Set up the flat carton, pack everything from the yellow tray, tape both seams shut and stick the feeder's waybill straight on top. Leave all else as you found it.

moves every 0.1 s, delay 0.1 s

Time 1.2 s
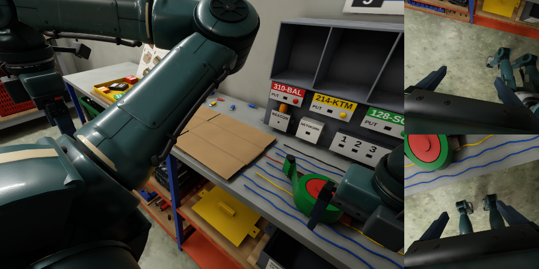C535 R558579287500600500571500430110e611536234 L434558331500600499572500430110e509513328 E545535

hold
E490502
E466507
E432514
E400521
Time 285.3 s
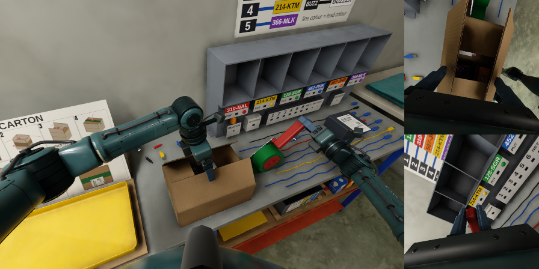C544 R589616387463498593559577525023e601598264 L502628347519598508537500407110e429578301 E500544

R491537495495499506500 L502523499
R490537495495498504500 L503521500
R490536495495498503500 L503519499
R489533495496498502500 L503519499
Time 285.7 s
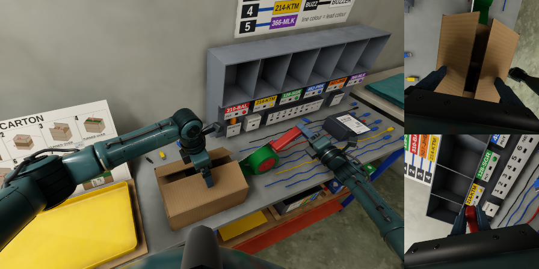C544 R590624387465497594551583522023e597600267 L501635347518598508537501407110e430580300 E500544

R488526495 L503516499
hold
R489516496
hold
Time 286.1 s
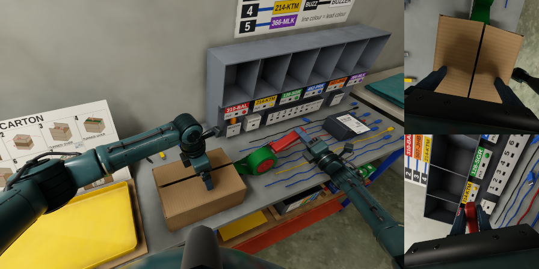C544 R589628387465498594548585520024e596601268 L501638347518598509538501407109e430581300 E500544

L503508500499501498463
hold
hold
R490514496498498498500
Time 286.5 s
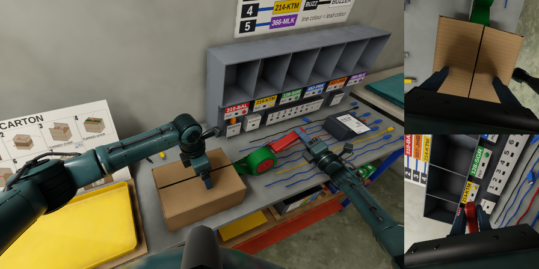C544 R589628387465498594548586520024e596601267 L501638347519598509537501407091e430581299 E500544

hold
hold
hold
L502507499
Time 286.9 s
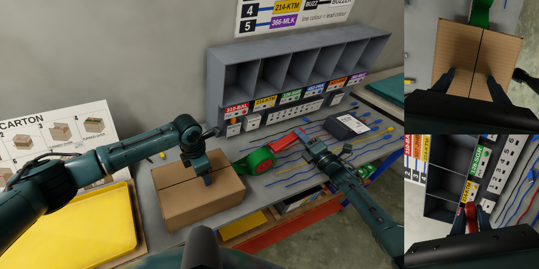C544 R588628387465498594547586520024e596601267 L502638347519598508537501407074e430581299 E500544

L502508499499500500500
hold
L502507499
L502507499
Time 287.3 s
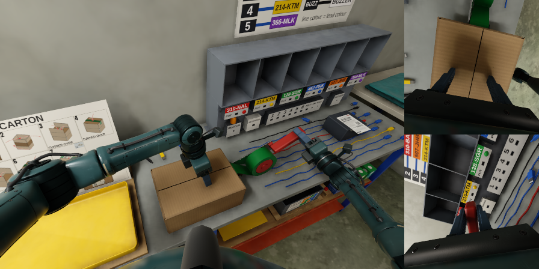C544 R588628387465498594547586520024e596601267 L502639347519598508537501407073e430581299 E500544

hold
hold
hold
R494509497498498500500
R496505498497498502500 L502508499
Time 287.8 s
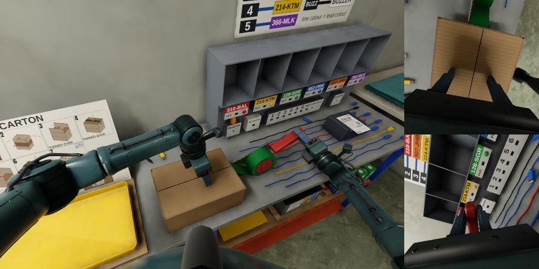C544 R588628387465498594547586520024e596601267 L502639347519598508537501407073e430581299 E500544

R497502499497499503500
R499499500497499504500 L502508499
R500499500
hold
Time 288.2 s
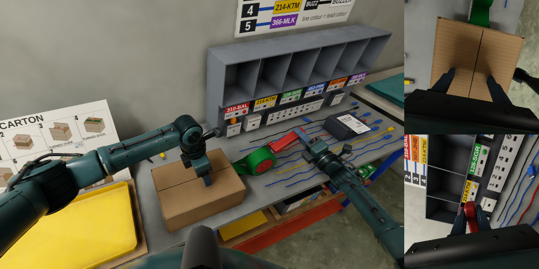C544 R588627386464499593541589517022e597600266 L502639346519598508537500407073e431582299 E500544

L502508499
R501501501
R501502501500500500511
hold
hold
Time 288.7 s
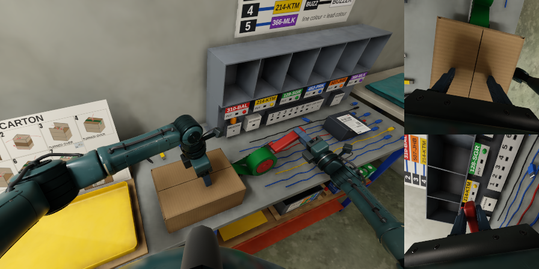C544 R588627386464499593542589517030e597600266 L502639346519598508537500407073e431582299 E500544

hold
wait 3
R500500501
R499500500
R495503499499500500500
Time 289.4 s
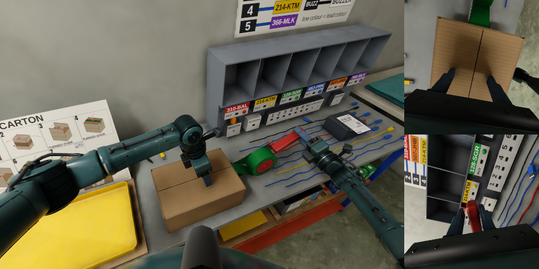C544 R588627386464499593542589517033e597600266 L502639346519598508537500407073e431582299 E500544

R491506498
R487508498
R487509497499500501500
R487509497
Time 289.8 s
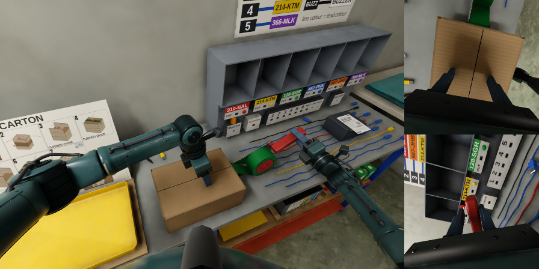C544 R584629385464499593542589517033e596602264 L502639346519598508537500407073e431582299 E500544

R487509497
R487509497500500501500
R487509497
R488508498499500501500
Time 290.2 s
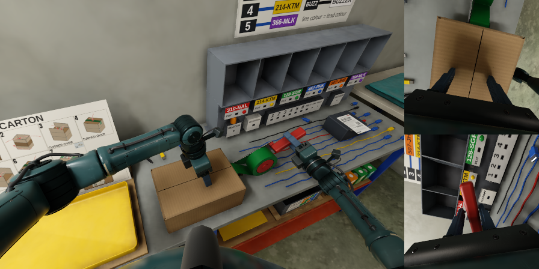C544 R578633384464500593541590516033e593605263 L502639346519598508537500407073e431582299 E500544

R488508498
R488509497
R488509497
R492506499
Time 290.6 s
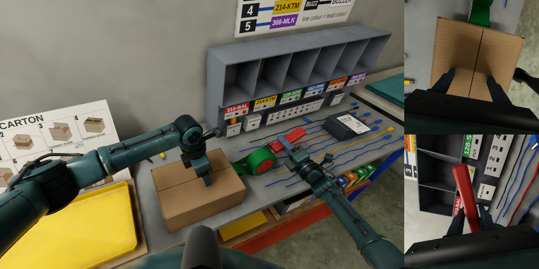C544 R573636382464500593540590515033e590606262 L502639346519598508537500407073e431582299 E500544

hold
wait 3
R501501501
R502502501
hold
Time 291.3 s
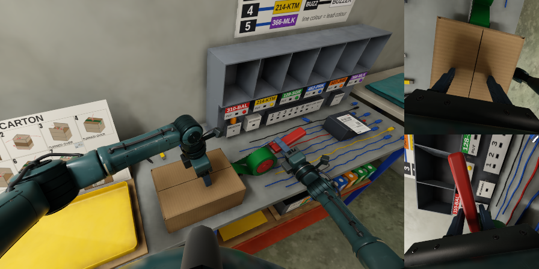C544 R572637382464500593540590515033e589607262 L502639346519598508537500407073e431582299 E500544

hold
hold
R501501501499500501467
hold
R500501501500500500500
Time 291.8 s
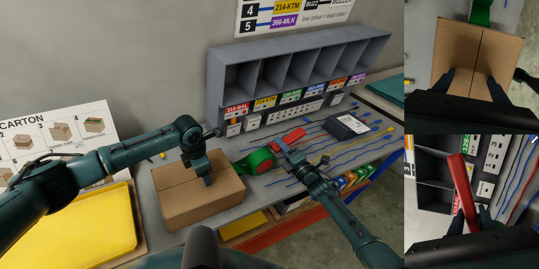C544 R572637382464500593539591515029e589606262 L502639346519598508537500407073e431582299 E500544

R500501501
hold
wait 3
R500497501500499499500 L503501499500500499537
R500494501501499497500 L504494498500499499500
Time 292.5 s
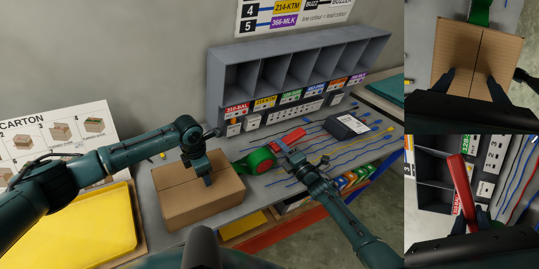C544 R572637382464500593540591515022e590606262 L502639346519598508537500407073e431581299 E500544

R500490501502498497500 L504486498
R499489500502498498500 L502482498500499499500
R500492501 L501478500
R500496500 L500473501
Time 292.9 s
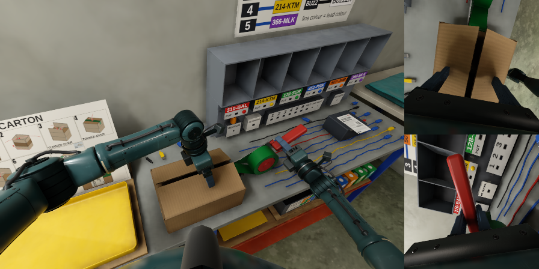C544 R572633382462500592544588518022e592605261 L503633345520598508538500408107e429579300 E500544

R500498500 L499468502
L499470502
L499481501
hold
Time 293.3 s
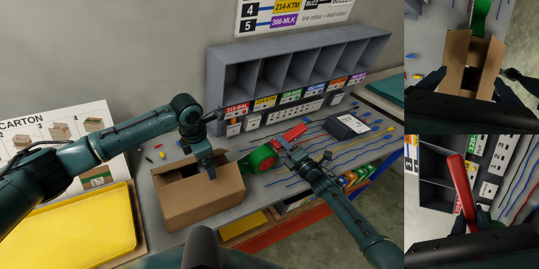C544 R572633382462500592544588518022e592605261 L503622346520598508538500408110e429576302 E500544

L500500500
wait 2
L500500500
R499499499
R499498499
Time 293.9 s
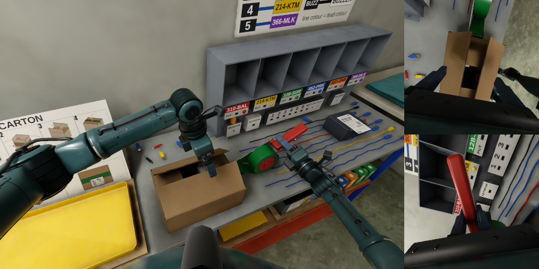C544 R572633382462500592544588518022e592605261 L503620346520598508538500408110e429575302 E500544

hold
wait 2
R501499500
R503499501 B499502500
R506499501 B498505501
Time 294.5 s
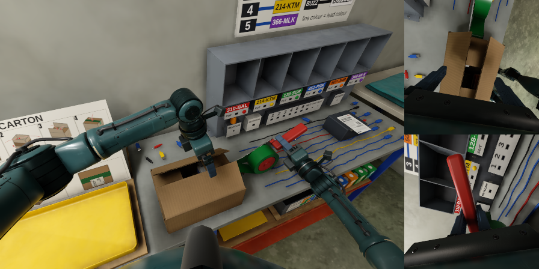C544 R572633382462500592544588518022e592605261 L503620346520598508538500408110e429575302 E500544

R508499501e500500502 B498507502
R511499502500501501500 B497509502
R513499503 B496511502
R516499503 B496513502
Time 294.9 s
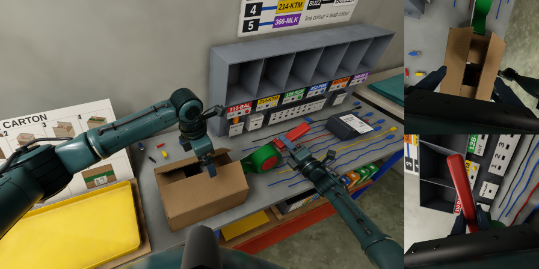C544 R576633382462500593544588518022e592605262 L503620346520598508538500408110e428575302 E500544

R516498503 B496514502
R517499504499501501500 B495515503
R518500503 B495515503
R518499503 B495514503
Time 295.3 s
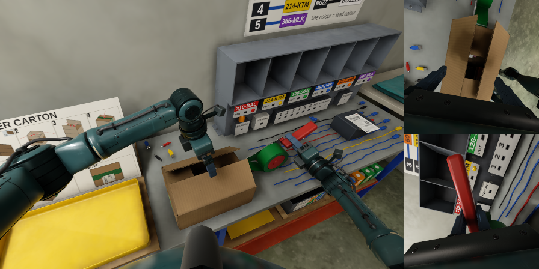C544 R583633384463500593543588517022e594602264 L503620346520598508538500408110e428575302 E500544

R517499503 B495514502
R516499503500501501500 B495513502
R514498502 B496511502
R512499502 B497509502
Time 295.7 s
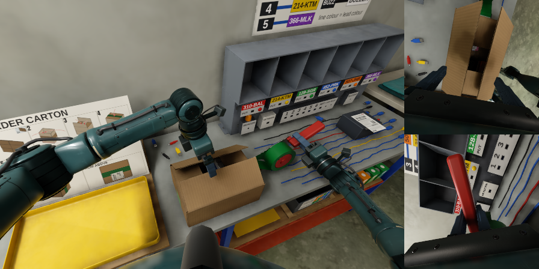C544 R590633385463500593543588517022e595600268 L503620346520598508538500408110e428575302 E500544

R510500502 B498507501
R506500501 B499505501
R503499501 B499503501
hold
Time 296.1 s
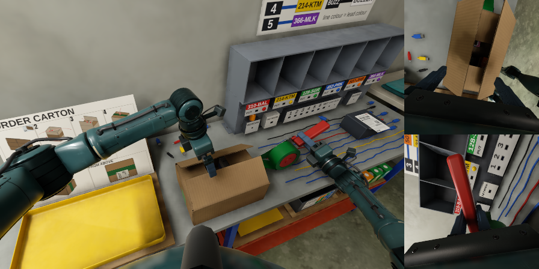C544 R593633386464500593543588517022e596599270 L503620346520598508538500408110e429575302 E500544

R500499500
hold
hold
hold
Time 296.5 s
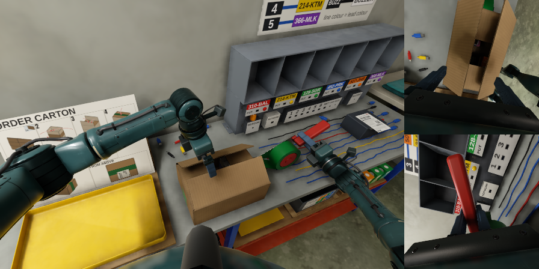C544 R593633386464500593543588517022e596599270 L503620346520598508538500408110e429575302 E500544

R498497499501500499500 L508510499500501500500
R497495498501500497500 L515520498500502501500
R497495498502500496500 L513525497500502501500
R497495498502500497500 L506522498
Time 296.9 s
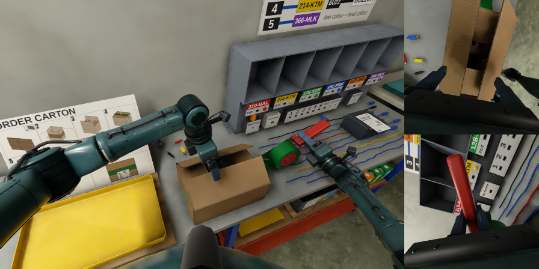C544 R593631385464500593547586518022e596599268 L507627346519598507536500407110e433577302 E500544

R497496498501500498500 L501521499
L501518499
L500516499
L500517499
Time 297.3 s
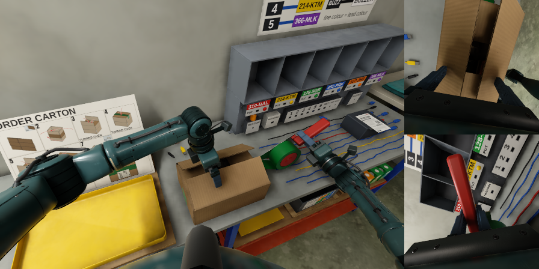C544 R592631385464500593550585519022e597600267 L507634346520598507536500407110e434580300 E500544

L500517499
L500516499
L499513498
R500500501
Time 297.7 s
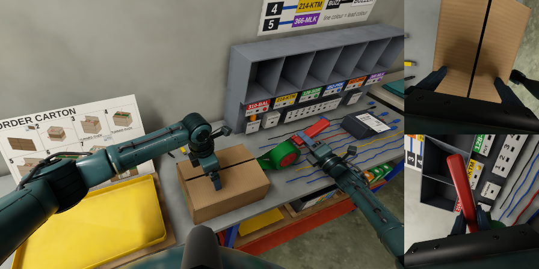C544 R592631385464500593550585519022e597600267 L508637346520598508536500407109e435582300 E500544

hold
hold
L499507499499500500463
hold
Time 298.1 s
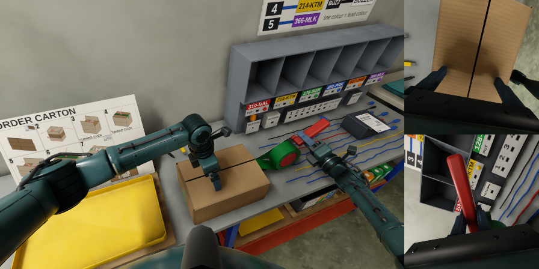C544 R592631385464500593550585519022e597600267 L508638346520598508536500407109e435582300 E500544

hold
hold
hold
hold
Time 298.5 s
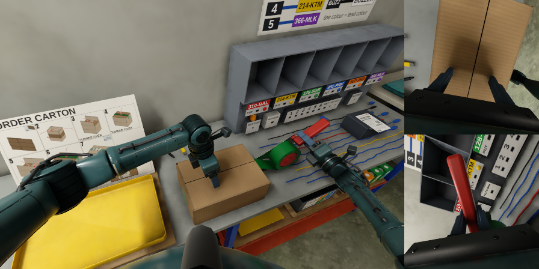C544 R592631385464500593550585519022e597600267 L508638346520598508536500407074e435582299 E500544

hold
L499506499
L499507499
L500508499
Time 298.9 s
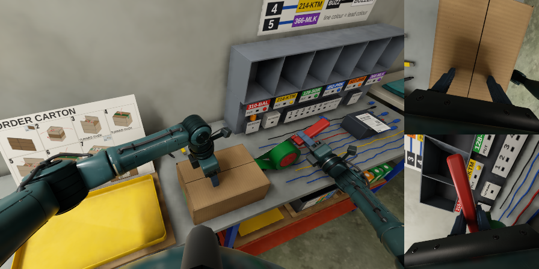C544 R592631385464500593550585519022e597600267 L508639346520598508536500407073e435582299 E500544

hold
L500507499
L500508499
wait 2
R499500500
R497500499 L500509499
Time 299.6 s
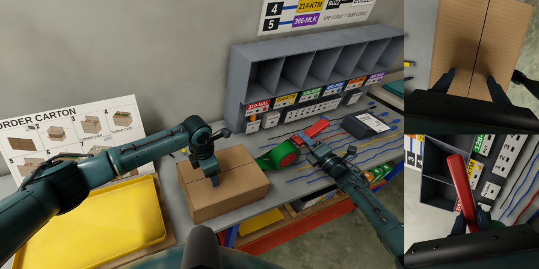C544 R592631385464500593550585519022e597600267 L508639346520598508536500407073e435582300 E500544

R495500499 L500509499500500500500
R494500499
R494500498
R501500501
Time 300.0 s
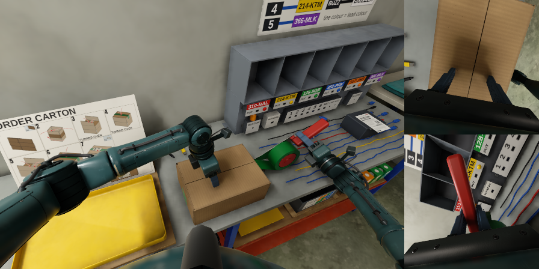C544 R591631385465500593551584519022e597601266 L508639346519598508536500407073e435582299 E500544

R501501502
R501500502
hold
hold
hold
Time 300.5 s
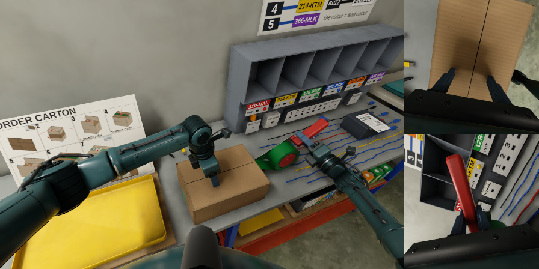C544 R591631385464500593550585519022e597600266 L508639346520598508536500407073e435582300 E500544

R498500500
R497501499
R496501499499500503500
R496501499498500505500
R496497500498500507500
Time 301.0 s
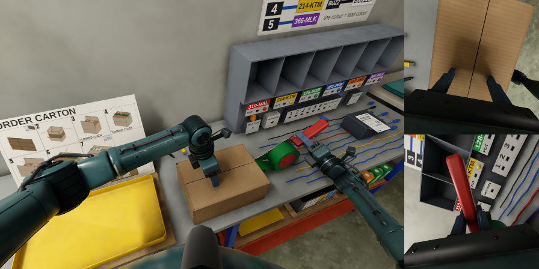C544 R591631384465500593550585519022e597601266 L508639346519598508536500407073e435582300 E500544

R497494500497499508500
R498490501498499507500
R498487501
R497491500499499504500
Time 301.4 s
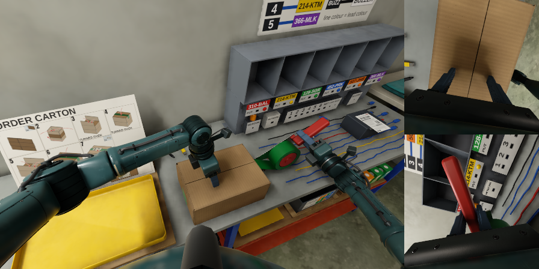C544 R591628385465500594544588517024e599600264 L508639346519598508536500407073e435582299 E500544

hold
hold
hold
R497494500
R497489499
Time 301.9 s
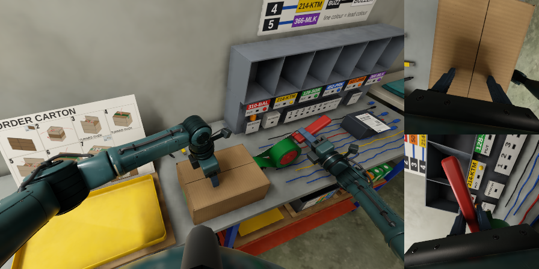C544 R591626384465500594544588517024e600600264 L508639346519598508536500407073e435582299 E500544

R497485499500500501500
R496485498500500499500
R494485498501499498500
R494485498502499496500
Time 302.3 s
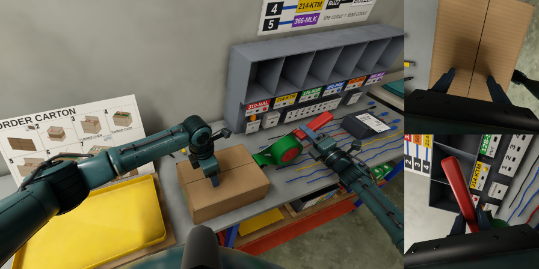C544 R591620384465500594546587517024e604598260 L508639346520598508536500407073e435582299 E500544

R493485499502499495500
R494485499502499495500
R495485499502500495500
R495485498502500495500
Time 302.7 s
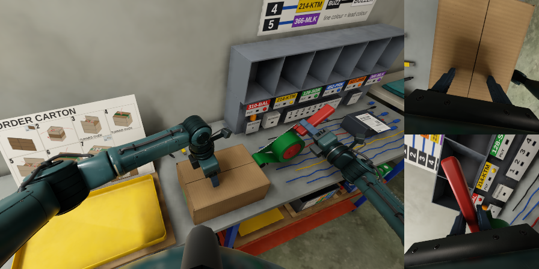C544 R588614383464500593554581521024e606597258 L508639346520598508536500407073e435582299 E500544

R494484498503500494500
R493484498504500492500
R491484497504500491500
R488484496504500490500
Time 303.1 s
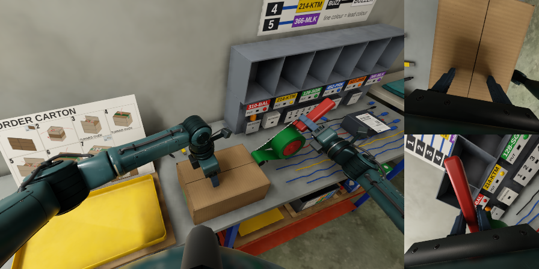C544 R586608382464500593561575524022e608596257 L508639346520598508536500407073e435582300 E500544

R486484496504500490500
R486483496504500490500
R486484495504499490500
R485484495504499490500
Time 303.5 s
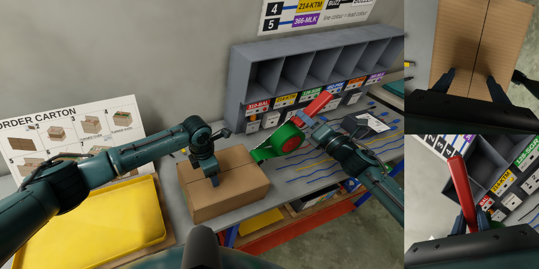C544 R580600380465500593574562528022e612593254 L508639346520598508536500407073e435582300 E500544

R485485495504500490500
R485486495504500490500
R484489494504500490500
R482491494504499489500
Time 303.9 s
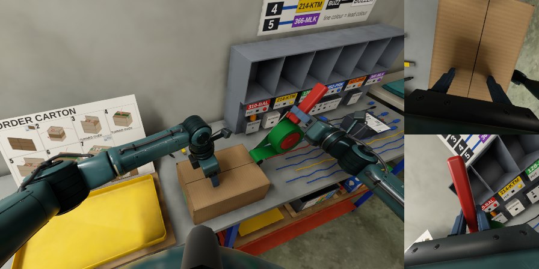C544 R574594377464500593582547532022e615591254 L508639346520598508536500407073e435582300 E500544

R480492493504499489500
R481491494504500489500
R481492494504500489500
R481492493505500489500e506490505
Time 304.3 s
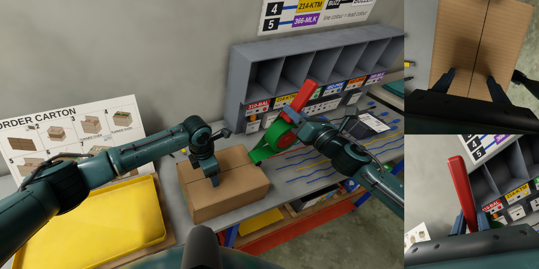C544 R565590374464500593589531534022e617587255 L508639346520598508536500407073e435582300 E500544

R481492493505500489500e506490506
R482492494504500490500
R489495497502499494500
hold
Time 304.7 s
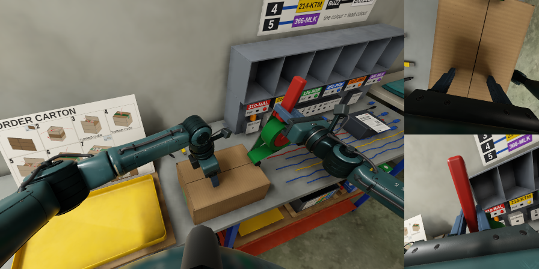C544 R558588371464500593592516535022e619584257 L508639346520598508536500407073e435582300 E500544

R500501501
hold
R500500501
hold
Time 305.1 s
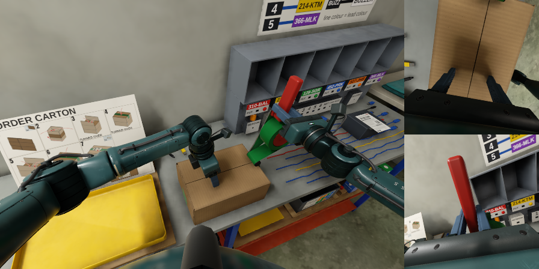C544 R557587371464500593592514536022e619584257 L508639346520598508536500407073e435582300 E500544

R500501501
R500504501500501499500
R500505501
R500506500500500500500
R500506500
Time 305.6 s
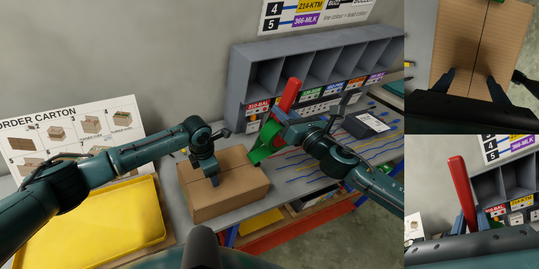C544 R557588371464500593592514535022e618585257 L508639346520598508536500407073e435582300 E500544

R500500501
hold
hold
hold
